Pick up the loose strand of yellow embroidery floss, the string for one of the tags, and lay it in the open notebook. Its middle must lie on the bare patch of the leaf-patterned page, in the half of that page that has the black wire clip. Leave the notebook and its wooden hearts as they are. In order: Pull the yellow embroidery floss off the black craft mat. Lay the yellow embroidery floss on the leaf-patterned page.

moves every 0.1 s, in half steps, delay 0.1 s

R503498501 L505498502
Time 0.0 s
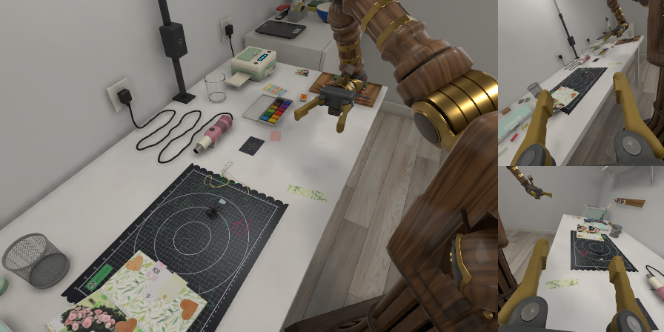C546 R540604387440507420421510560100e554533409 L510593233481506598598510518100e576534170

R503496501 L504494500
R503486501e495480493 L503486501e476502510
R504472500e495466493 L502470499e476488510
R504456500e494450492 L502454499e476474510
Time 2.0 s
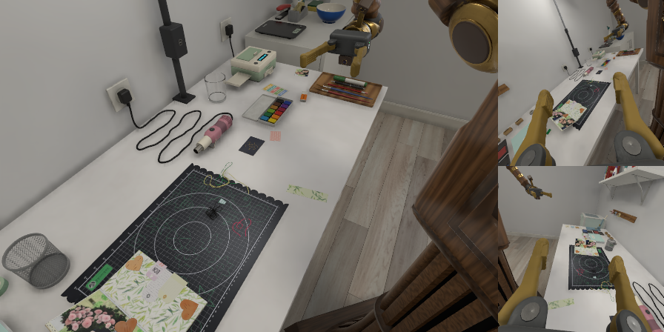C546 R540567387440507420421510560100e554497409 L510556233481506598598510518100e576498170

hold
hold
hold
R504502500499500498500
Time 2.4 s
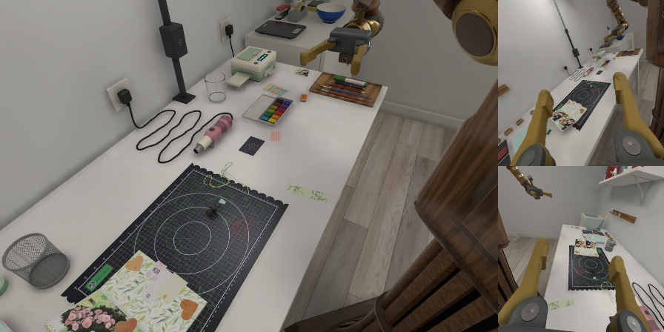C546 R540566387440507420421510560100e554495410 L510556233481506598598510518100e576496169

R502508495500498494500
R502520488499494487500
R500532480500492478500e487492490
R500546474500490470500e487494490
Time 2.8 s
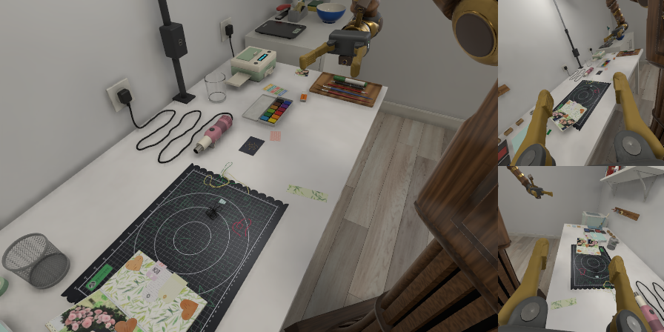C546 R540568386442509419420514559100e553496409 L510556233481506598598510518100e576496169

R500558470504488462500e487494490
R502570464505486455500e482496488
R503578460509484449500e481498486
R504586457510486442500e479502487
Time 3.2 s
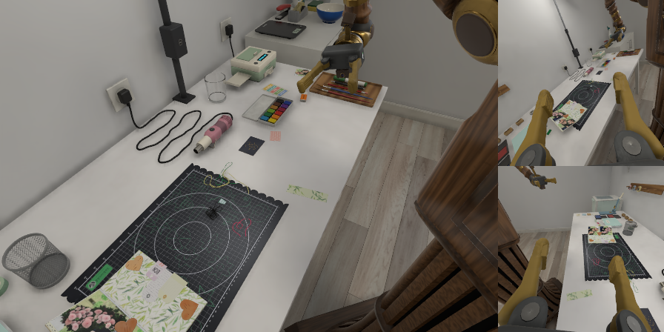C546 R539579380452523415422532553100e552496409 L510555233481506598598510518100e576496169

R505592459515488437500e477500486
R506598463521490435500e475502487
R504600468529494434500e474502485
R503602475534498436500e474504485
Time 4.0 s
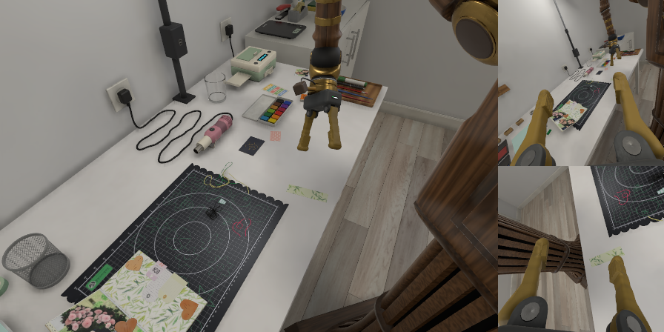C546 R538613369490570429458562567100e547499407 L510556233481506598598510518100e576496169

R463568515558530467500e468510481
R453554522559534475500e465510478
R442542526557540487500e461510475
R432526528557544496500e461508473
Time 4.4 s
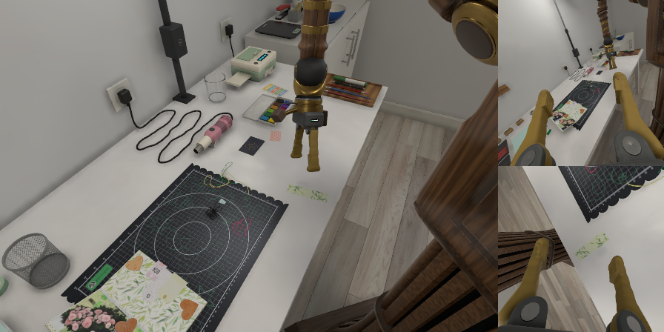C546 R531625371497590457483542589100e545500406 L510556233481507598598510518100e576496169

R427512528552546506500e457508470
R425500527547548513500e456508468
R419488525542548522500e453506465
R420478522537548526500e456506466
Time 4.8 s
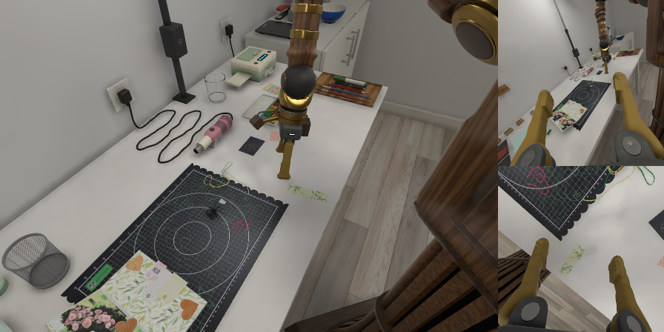C546 R517627375486598488508513599100e543502406 L510555233481506598598510518100e576496169

R425468518531546528500e458506468
R433464515526542530500e461506469
R440462512519538531500e464506472
R450462510514532529500e470506476
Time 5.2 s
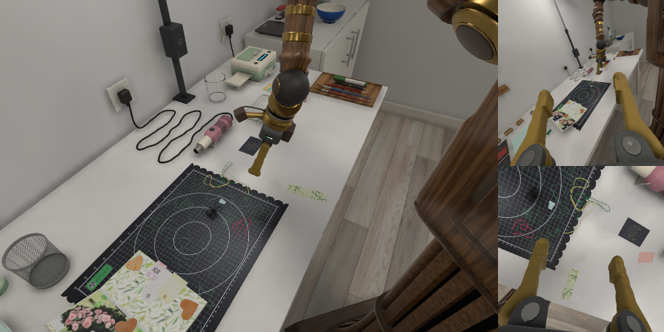C546 R504623377470595511533499594100e540503404 L510556233481506598598510518100e576496169

R460464508511526526500e474506478
R469470509508520520500e473504477
R480476508506514515500e473504477
R490484506504508509500e473502477
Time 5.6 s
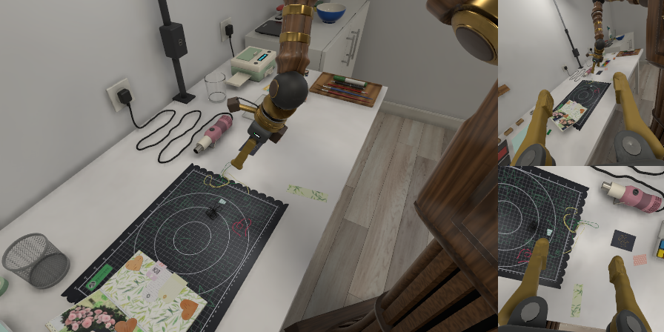C546 R496617378460589522547499588100e539503403 L510555233481506598598510518100e576496169

R498492505502504506500
L504498500
hold
hold
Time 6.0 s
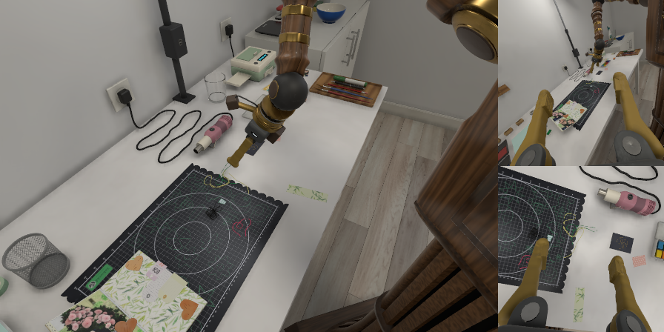C546 R495616378458587524549500587100e538504403 L510555233481506598598510518100e576496169

R504496505
hold
hold
R508494508
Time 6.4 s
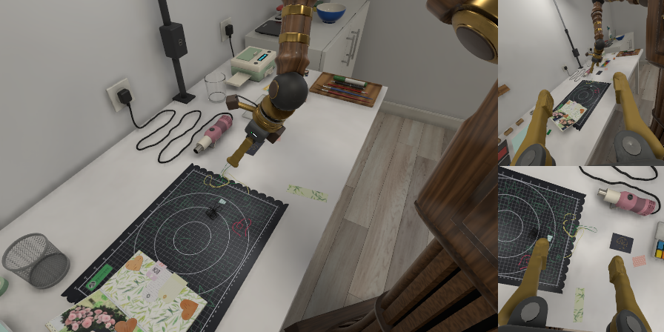C546 R495616378458587524549500587100e538504403 L510555233481506598598510518100e576496169

hold
R508494508
hold
hold
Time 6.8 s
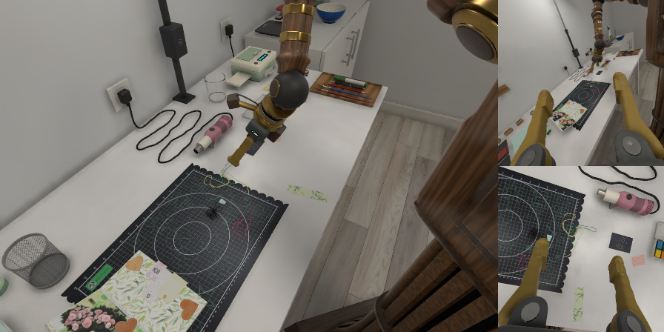C546 R495616378458587524549500587100e539503403 L510555233481506598598510518100e576496169

R496520512500500500460
R486546519500502500460
R475578528500502500460
R466594534500502500460
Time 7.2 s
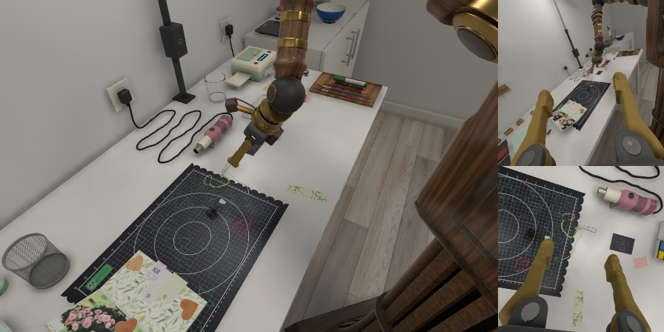C546 R493620380458587524550500587077e538506403 L510555233481506598598510518100e576496169

R463606537500502500460
R463606537500502500460
R471592529498502501469
R482574518
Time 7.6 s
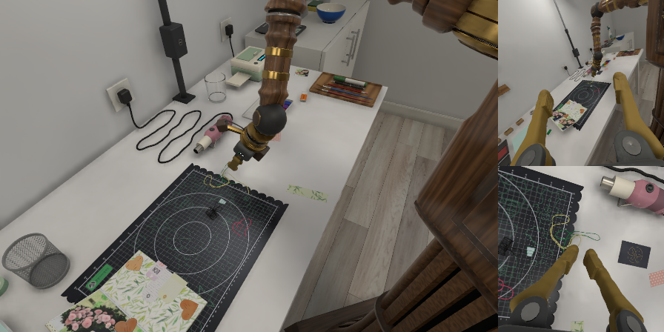C546 R486639386459587525551499586001e532520401 L510555233481507598598510518100e576496169

R493546509e461542458
R500526504
R503514503
R505512502
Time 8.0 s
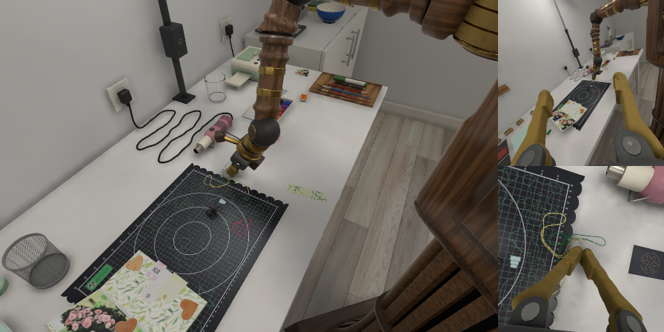C546 R484647387458587525552500586000e528528398 L510555233481506598598510518100e576496169

R514508496
R526502489
R552502474499500498500
R577502461498500496500
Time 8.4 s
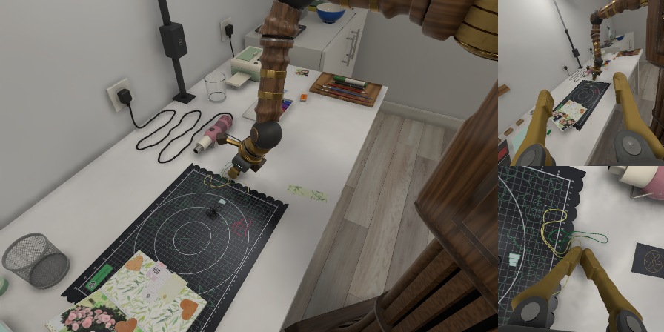C546 R486648386458587525551501586000e528529398 L510555233481506598598510518100e576496169

R595502452498500494500
R598502450
R600502448498500494500
R598502448498500494500
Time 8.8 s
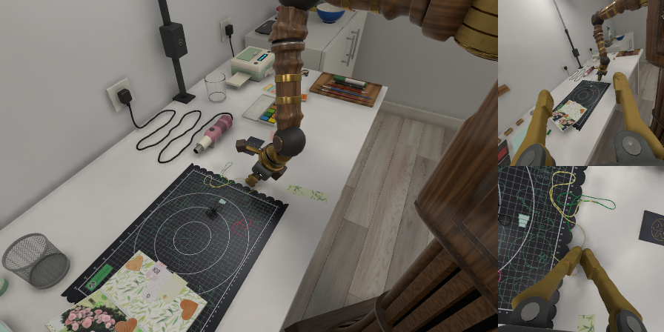C546 R500648378459588524552501586000e529531399 L510555233481506598598510518100e576496169

R599502446498498494500
R599502446498498494500
R599502446e486544476
R600502448e493552483
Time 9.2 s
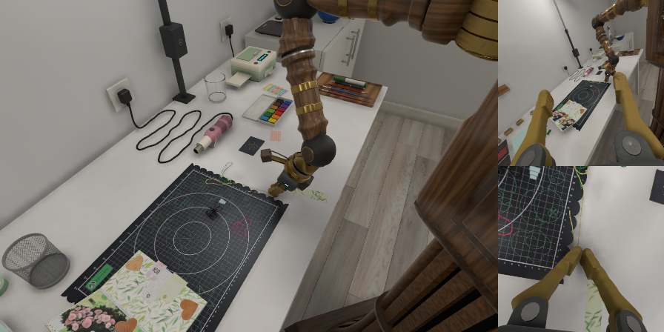C546 R516648368461590522551501586000e529536398 L510555233481506598598510518100e576496169

R600502448e498566479
R600502448e496568476
R597502447e496570469
R595502447e499574466
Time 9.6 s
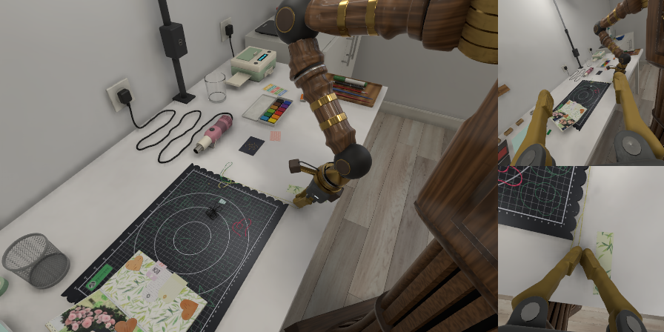C546 R532648359462590522551500586000e529546396 L510555233481506598598510518100e576496169

R581502455e506566472
R568502465e511556480
R550504475e512542486
R538506482e508530488
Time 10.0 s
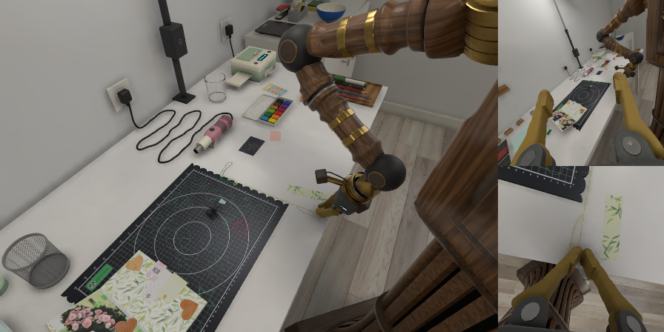C546 R544648351462590522551500586000e531559392 L510555233481506598598510518100e576496169

R532510484e502524484
R534514484e499522481
R538510482e499520483
R524500486e501512491
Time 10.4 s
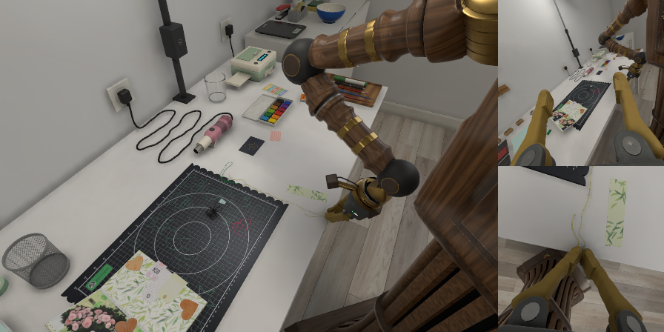C546 R549649349462590523551500586000e533565391 L510555233481506598598510518100e576496169

R512490482e501506497
R500486478500498500540e496500495
R497490482
hold
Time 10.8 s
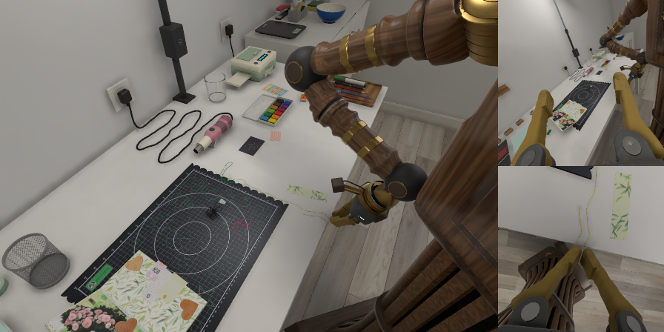C546 R551648345462590522551500586008e535569390 L510555233481506598598510518100e576496169

hold
hold
hold
hold
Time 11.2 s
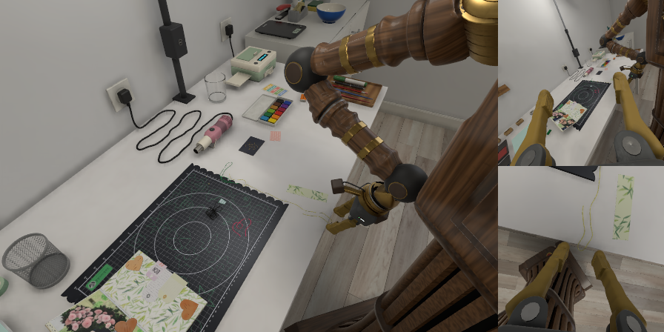C546 R550648344462590522550500586040e535569389 L510555233481506598598510518100e576496169

hold
hold
R503502501
R502504499
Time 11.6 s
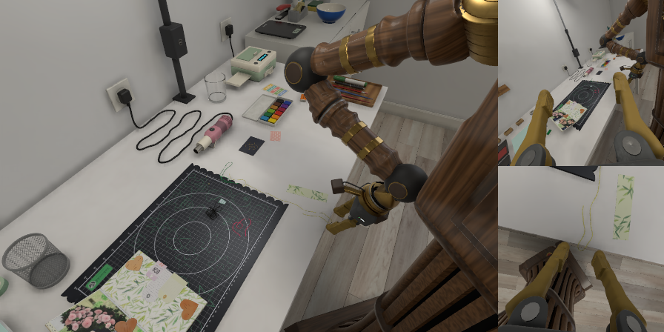C546 R550648344462590522550500586040e535569389 L510555233481506598598510518100e576496169

hold
hold
hold
R504510498502500499497
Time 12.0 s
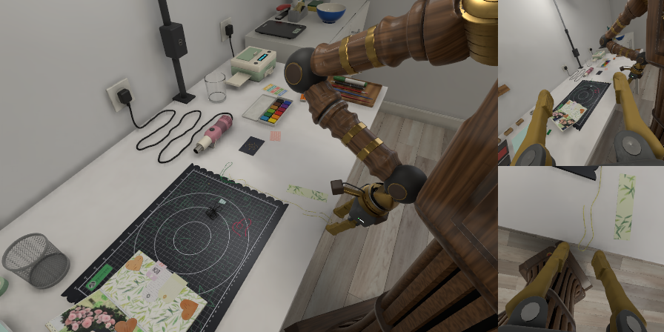C546 R550648344462590522550500586040e534569389 L510555233481506598598510518100e576496169

R504518498
R502524499
R501522502500500500493
R501516502
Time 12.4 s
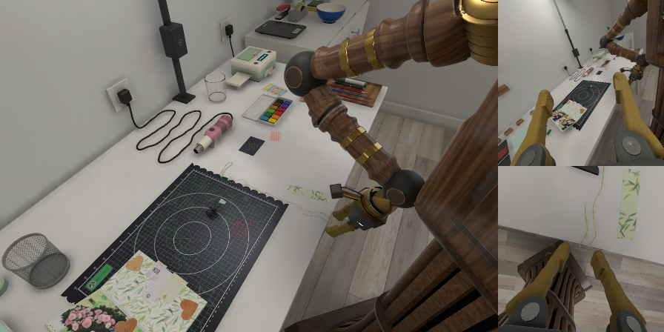C546 R550651344462590523550499586034e534570387 L510555233481506598598510518100e576496169

R501510502500498500470
R501506502
R501504502
R501502502
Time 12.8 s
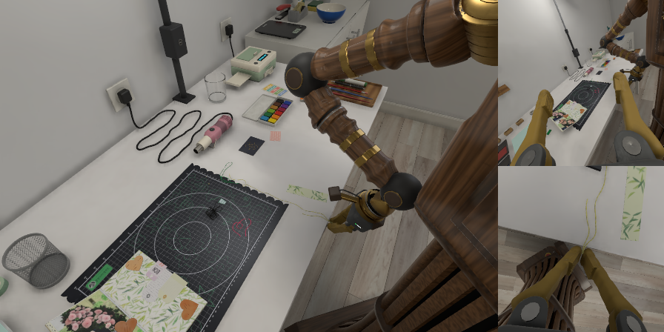C546 R550653344462590522550499587000e535571387 L510555233481506598598510518100e576496169

R503498501
R503486501
R502470499
R482454499
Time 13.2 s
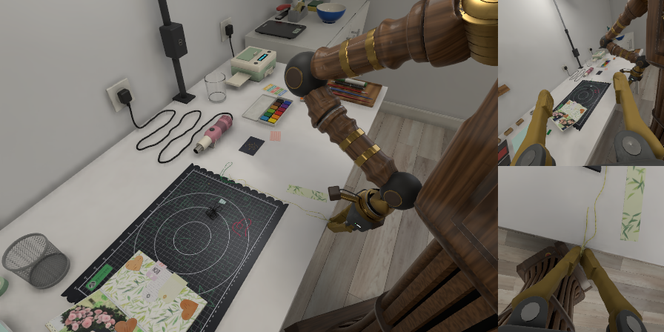C546 R550652344462590522550500587000e534571387 L510555233481506598598510518100e576496169

R461442499
R436438496
R427442496
R444460495
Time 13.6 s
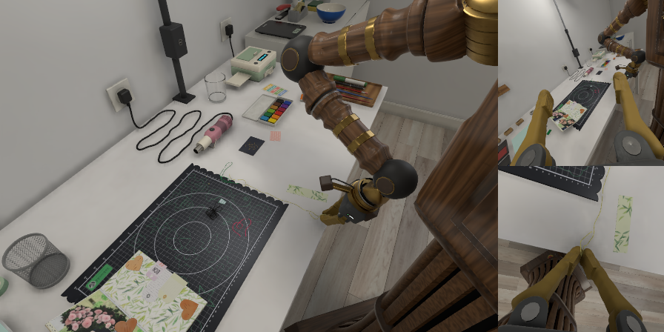C546 R542643344462590522550500587000e532564391 L510555233481506598598510518100e576496169

hold
hold
hold
hold
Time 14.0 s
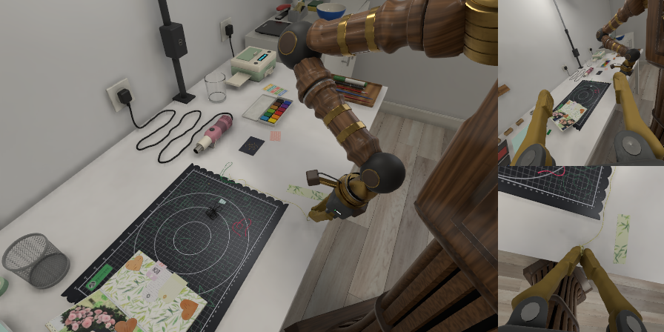C546 R536639343462590522550500587000e531558393 L510555233481506598598510518100e576496169

hold
hold
hold
hold
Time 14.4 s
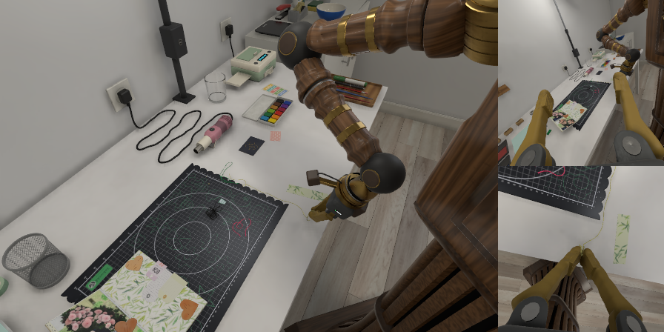C546 R537639343462590522550500587000e531558393 L510555233481506598598510518100e576496169

hold
hold
hold
hold
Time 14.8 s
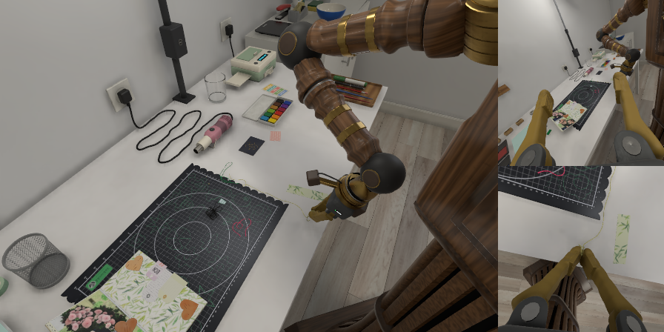C546 R537639343462590522550500587000e531558393 L510555233481506598598510518100e576496169

hold
hold
hold
hold
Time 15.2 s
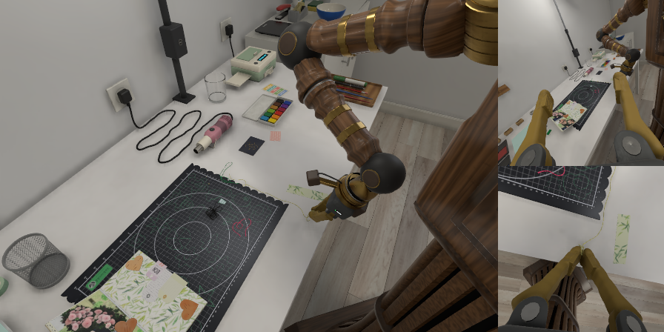C546 R537639343462590522550500587000e531558393 L510555233481506598598510518100e576496169

hold
hold
hold
hold
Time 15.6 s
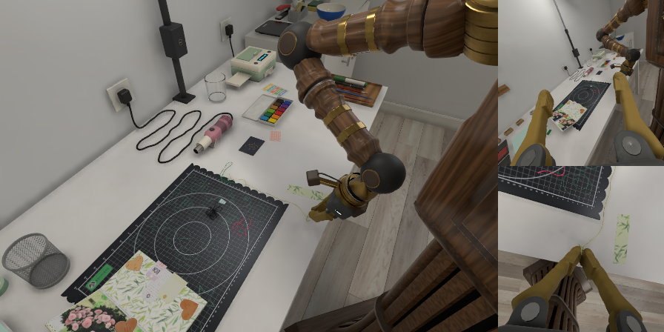C546 R537639343462590522550500587000e531558393 L510555233481506598598510518100e576496169

hold
hold
hold
hold
hold
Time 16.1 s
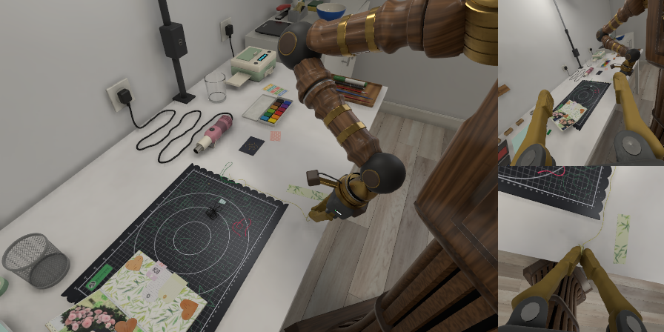C546 R537639343462590522550500587000e531558393 L510555233481506598598510518100e576496169

hold
hold
hold
hold
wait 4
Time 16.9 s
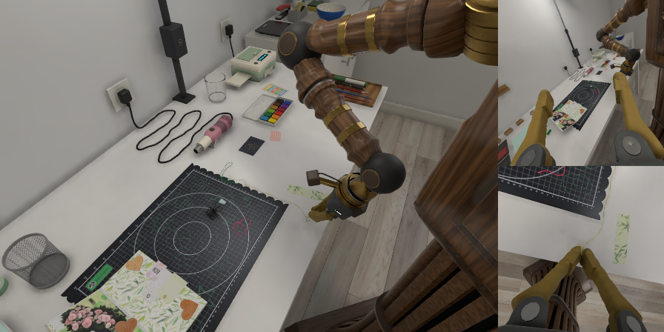C546 R537639343462590522550500587000e531558393 L510555233481506598598510518100e576496169

hold
hold
hold
hold
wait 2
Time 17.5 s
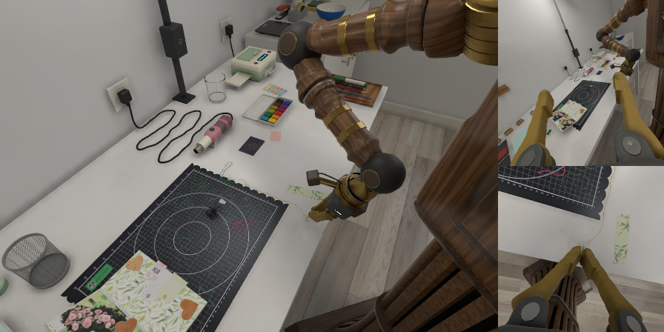C546 R537639343462590522550500587000e531558393 L510555233481506598598510518100e576496169

hold
hold
hold
hold
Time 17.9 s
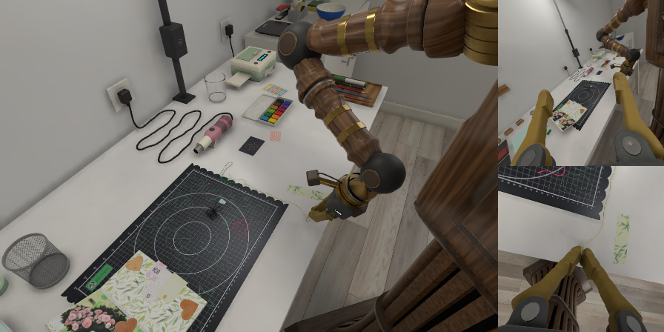C546 R537639343462590522550500587000e531558393 L510555233481506598598510518100e576496169

hold
hold
hold
hold
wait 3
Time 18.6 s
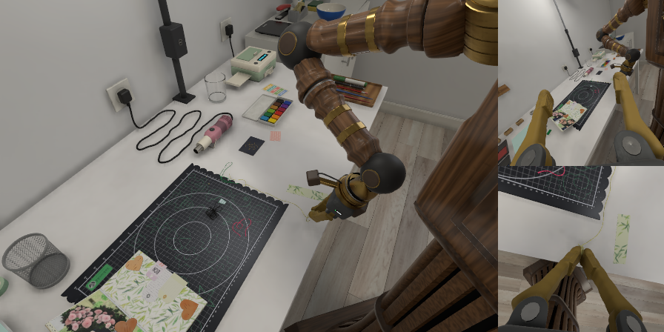C546 R537639343462590522550500587000e531558393 L510555233481506598598510518100e576496169

hold
hold
hold
hold
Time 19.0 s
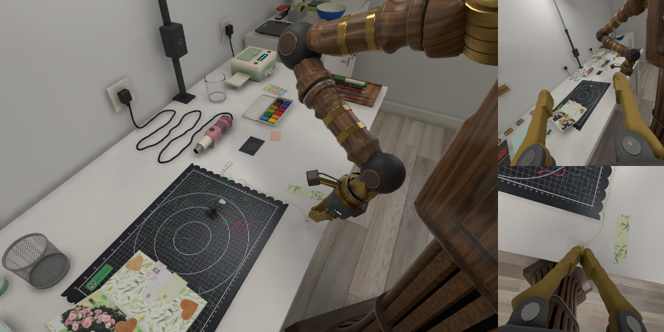C546 R537639343462590522550500587000e531558393 L510555233481506598598510518100e576496169

hold
hold
hold
hold
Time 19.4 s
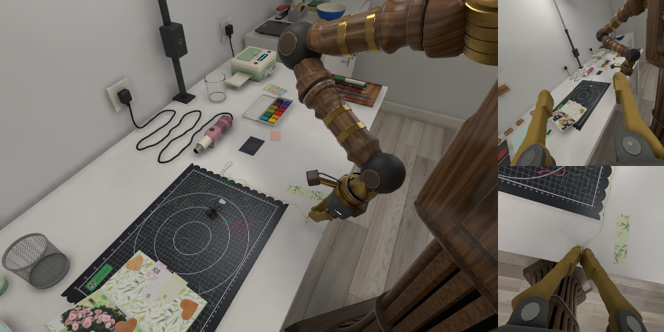C546 R537639343462590522550500587000e531558393 L510555233481506598598510518100e576496169

hold
hold
hold
hold
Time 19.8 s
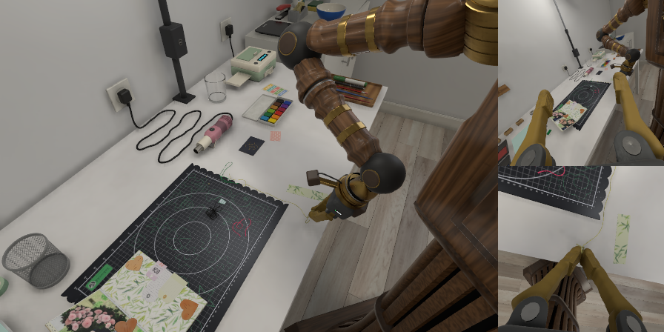C546 R537639343462590522550500587000e531558393 L510555233481506598598510518100e576496169

hold
hold
hold
hold
hold
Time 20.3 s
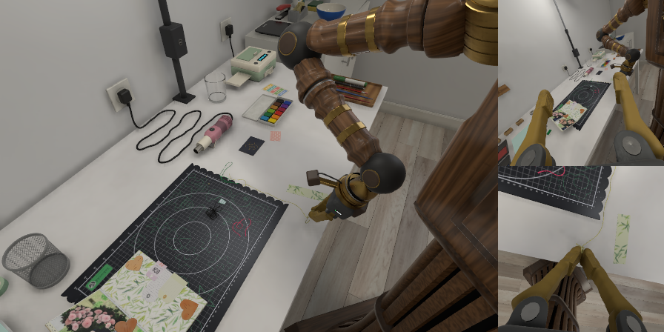C546 R537639343462590522550500587000e531558393 L510555233481506598598510518100e576496169

hold
hold
hold
R482482510501498502500
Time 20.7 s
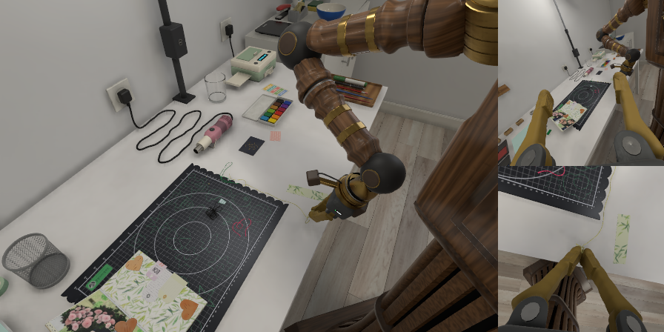C546 R537639343462590522550500587000e531558393 L510555233481506598598510518100e576496169

R461464516501494502500
R434438519501490502500
R420422516499486503500
R412412506499484503500
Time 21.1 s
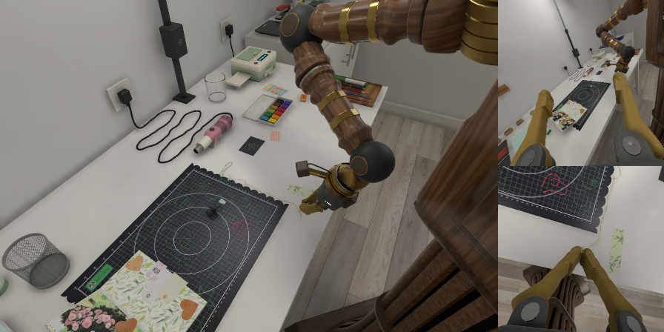C546 R529632345461590521547500588000e532552397 L510555233481506598598510518100e576496169

R410408498502484504500
R411404489502482504500
R416402485502482504500
R418400480502482504500
